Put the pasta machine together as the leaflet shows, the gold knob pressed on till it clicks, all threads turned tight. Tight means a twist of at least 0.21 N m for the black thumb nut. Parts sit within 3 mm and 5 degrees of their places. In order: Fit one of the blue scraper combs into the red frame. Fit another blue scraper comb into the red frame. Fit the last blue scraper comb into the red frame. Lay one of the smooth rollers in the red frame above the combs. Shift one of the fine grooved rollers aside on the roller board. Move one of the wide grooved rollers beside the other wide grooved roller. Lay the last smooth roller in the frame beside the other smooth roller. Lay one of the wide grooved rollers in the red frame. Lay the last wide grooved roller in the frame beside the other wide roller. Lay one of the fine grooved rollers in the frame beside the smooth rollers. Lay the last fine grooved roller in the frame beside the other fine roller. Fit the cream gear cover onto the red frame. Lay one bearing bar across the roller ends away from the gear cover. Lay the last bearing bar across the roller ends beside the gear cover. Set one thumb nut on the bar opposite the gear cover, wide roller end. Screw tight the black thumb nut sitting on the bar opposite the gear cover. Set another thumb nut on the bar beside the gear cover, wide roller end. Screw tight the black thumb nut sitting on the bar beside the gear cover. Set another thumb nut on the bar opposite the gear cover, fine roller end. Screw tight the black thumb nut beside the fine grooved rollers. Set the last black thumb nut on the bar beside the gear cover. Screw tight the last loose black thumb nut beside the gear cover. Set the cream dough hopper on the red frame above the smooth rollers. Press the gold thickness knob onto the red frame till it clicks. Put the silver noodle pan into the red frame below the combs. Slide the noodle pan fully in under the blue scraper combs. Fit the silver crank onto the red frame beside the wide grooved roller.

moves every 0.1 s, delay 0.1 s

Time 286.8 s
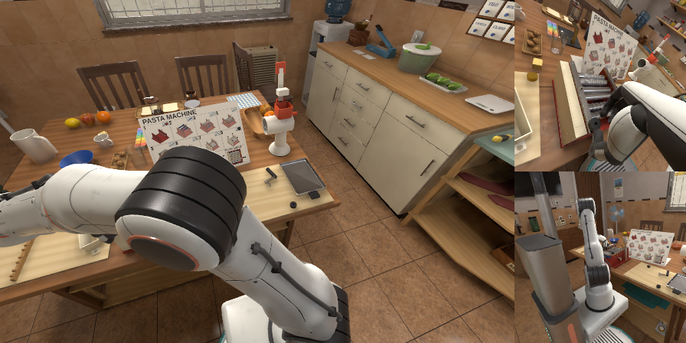C546 R399648337500600499543501591022t520535656i524593656m509562605r486557594l470555584e482547284 E482546

R488500482500498500500t504506499
R513499476500497501500t501502500
R531499484500497501500t501500500
R531500501499498500500t499499500
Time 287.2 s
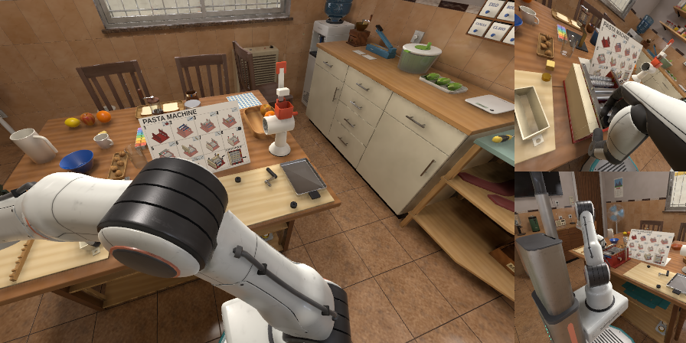C546 R400648331500600499538500592017t525541655i524596657m509562605r486557594l470555584e486544281 E482546

R514499518500498500500
R488499523500498500500
R470499514500498500500
R472499496501498500500t505504499
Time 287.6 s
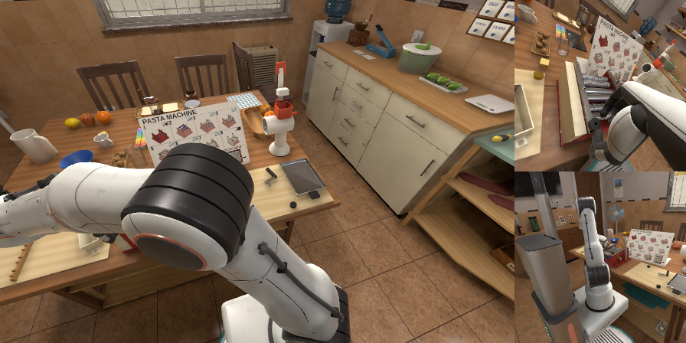C546 R398648337500600499535501594022t520535656i524593656m509562605r486557594l470555584e484546283 E482546

R489500481501498500500
R515499477501497501500
R533498487500497501500
R531500504499498500500i500496499
